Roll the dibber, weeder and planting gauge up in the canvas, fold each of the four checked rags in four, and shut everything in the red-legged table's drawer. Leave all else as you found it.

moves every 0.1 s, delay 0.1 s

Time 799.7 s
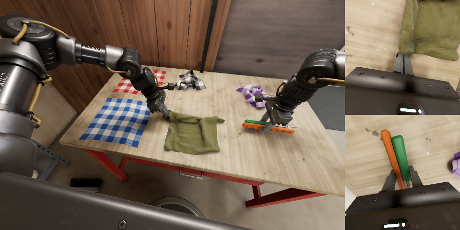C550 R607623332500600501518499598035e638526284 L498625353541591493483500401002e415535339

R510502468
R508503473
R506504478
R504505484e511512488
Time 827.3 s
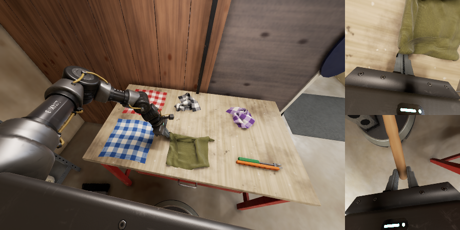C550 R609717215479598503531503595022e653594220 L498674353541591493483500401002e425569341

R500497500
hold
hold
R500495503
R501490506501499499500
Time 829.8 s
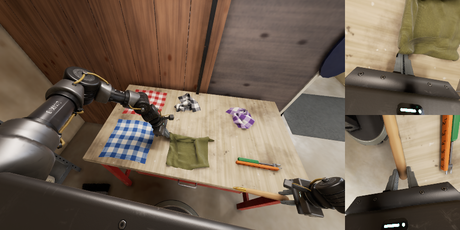C550 R622663277491599508519494598022e662564232 L498675353541591493483500401002e425570340

R516499543499499500500
R518501544499499500500 L500499500
R519503543498499501500
R521504543498500501500
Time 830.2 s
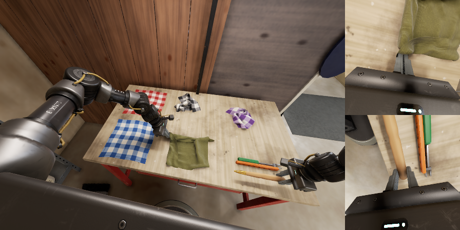C550 R628663295490599506518496598022e660567245 L498675353541591493483500401002e425570341

R521505540
R520506538499500500500e489505534
R518508534499500501500e488505533
R516509529e489504528
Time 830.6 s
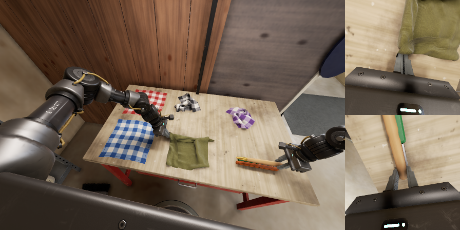C550 R637666311488599503517499598022e655570258 L498675353541591493483500401002e425570341

R512511520500500500500e491506520
R509511513
R505509508
R503506504
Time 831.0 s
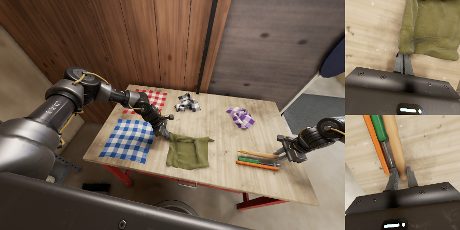C550 R642670319488599502518500598022e652572265 L498674353541591493483500401002e425569340

hold
hold
R500499500
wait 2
R500501500
R500502500
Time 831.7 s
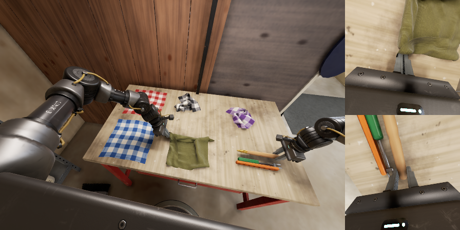C550 R642671320488599502517500598022e652572265 L498674353541591493483500401002e425569341

R500505500
R499507500
R499508499
R499509499
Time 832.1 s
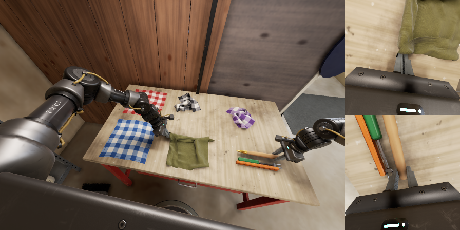C550 R642674320488599502518500598022e651574266 L498674353541591493483500401002e425569341

R500509500
R500508500
R500505500
R500503500
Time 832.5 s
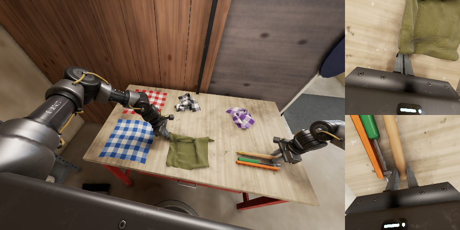C550 R642677320488599502517500598022e650576267 L498674353541591493483500401002e425569341

hold
hold
hold
R500503500500500500510
R500503500500500500507 L500500500
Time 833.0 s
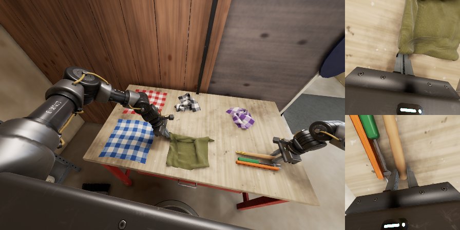C550 R642677320488599502517500598022e650576267 L498674353541591493483500401002e425569341

hold
hold
hold
hold
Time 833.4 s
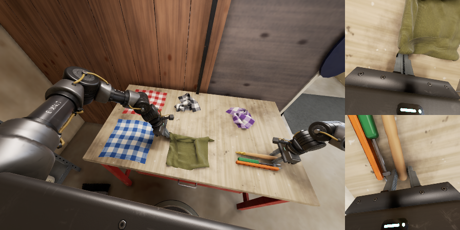C550 R642678320488599502517500598029e650576267 L498674353541591493483500401002e425569340

hold
hold
hold
R500498500 L500497500
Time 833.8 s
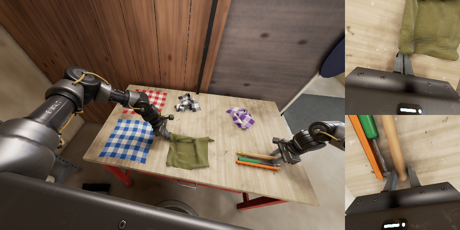C550 R642678320488599502517500598029e650576267 L498674353541591493483500401002e425569341

R500495499 L500493499
R500490499 L501487499501500499500
R500487499 L502482498502500499500
R500483500 L503476498
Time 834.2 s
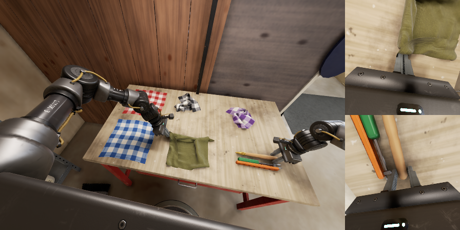C550 R642675320488599502518500598029e651574266 L498671353542591494483501402002e423567341

R499481501500500500503 L504473498502500500500
R498481500 L504472497502500499500
R497483500500500501505 L504471497502500499500e495479501
R495485499 L505470498502499499500e496479501
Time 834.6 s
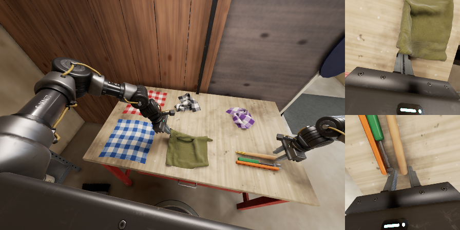C550 R642668320488599502518500598034e653570264 L500660352543590496483504402002e420559341

R493487499500500502500 L507470498502499499500e498481501
R491490499500500502500 L507471497502500498500e496482500
R490490500500500502505 L508470497502500498500e496481500
R489491499500500503500e501500499 L508471497501500498500e497481499
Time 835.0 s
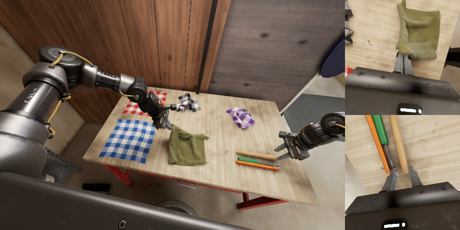C550 R638663320486599503517500598039e654569263 L502648351544590500484508402002e419551341

R489491499e502497497 L508470497501500498500e498481500
R489492499501500503500e502495497 L509469497502500498500e498481498
R488491499501500503505 L508470497502499498500e498482498
R489491499500500503500 L508470497502499498500e499481498
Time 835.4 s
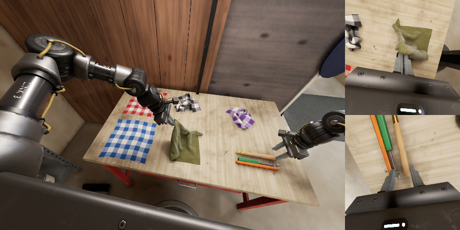C550 R634660320482598503518500598044e655567262 L506635350547588502484511402002e418543341

R489491499500500502500 L508470497501500498500e499481498
R489491500501500502500 L509469498501500498500e500481498
R488492499501500503504 L508470497502500498500e500482497
R489491499500500503500 L508470497502500498500e500482497
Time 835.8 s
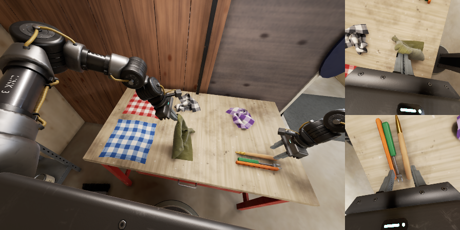C550 R630656319479598504518500598048e655567261 L509623349549587505486513402002e418536340

R489491499500500503500 L508470497502499498500e500481496
R488491499501500503500 L508469497502499497500e499482496
R488493498500500503504 L507471497502500497500e498482495
R487492499500500503500 L507469498502500497500
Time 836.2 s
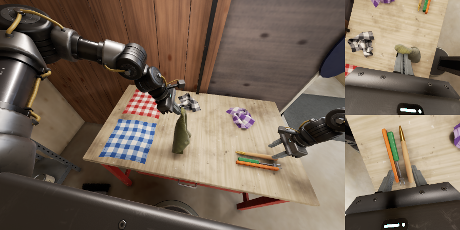C550 R625653319475597505518500598052e656565260 L512610348552585508487517402002e418528338

R486493499501500503500 L507470498502500497500
R486493499501500503500 L507469498502499496500
R487494499500500503500 L506470498502499496500
R486493499500500504500 L506470497503500496500
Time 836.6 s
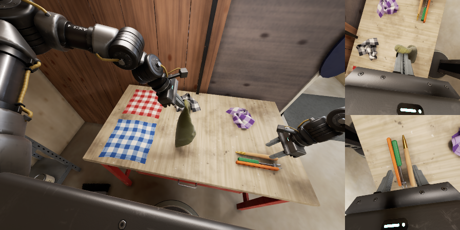C550 R619650318471595505518500598052e656565259 L515598347556582511489520403002e416521336

R486493499501500504504 L506469498503500496500
R487493499501500503500 L506469498503499496500e497483493
R487493499501500503505 L507468498502499496500e497482492
R486493499501500504500 L507469497503500496500e497484492
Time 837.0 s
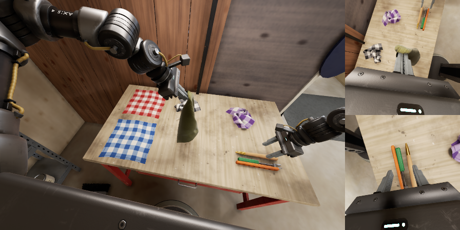C550 R614647318466594506518500598057e656565258 L518585346560578514491525404002e415515333

R486494499500500504500 L506470498503500496500e496487493
R486493499500500503500 L506469498503499495500e496487493
R487493499501500503503 L505471498502499496500e497487493
R488494499501500503500 L505474498502500496500e498488493
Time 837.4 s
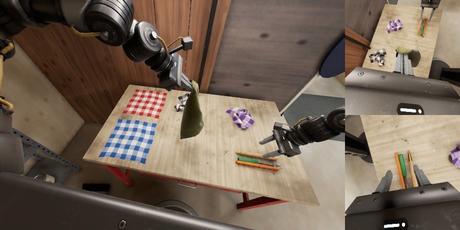C550 R608644318462592507518500598060e656565258 L520572345565574518493529405002e414509330

R490495499 L505477498502500497500e499490494
R492497500500499502500 L504483499
R495498500 L502489500501499499500
R498499500500500501500 L501495500
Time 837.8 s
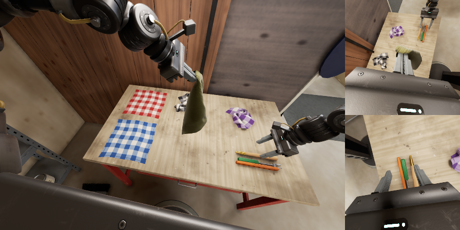C550 R604642318459591507517500598060e656565258 L522564345567572519494531405002e414506328

R499499500 L500499500500500499500
hold
hold
hold
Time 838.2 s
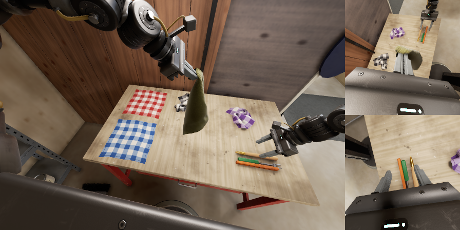C550 R604642317458591507518500598060e657565258 L522563345568571520495531405002e413506328

hold
hold
hold
hold
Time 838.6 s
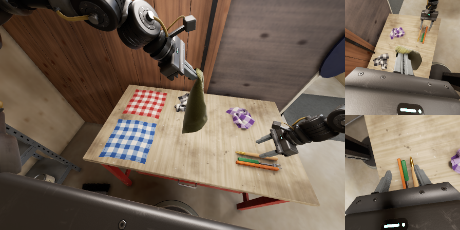C550 R604642317458591507518500598060e656565258 L522563345568571520495531405002e413506328

hold
hold
hold
hold
